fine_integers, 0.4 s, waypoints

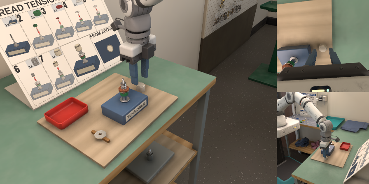R 749 -94 59, 0 0 -100, 22 -98 0, 39. Camera 235 309 457, 65 -50 -57, -63 -78 -4
74857,-9391,5852,31204,3476,-78,3866

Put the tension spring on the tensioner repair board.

73381,-6542,13525,31208,3474,-93,3866
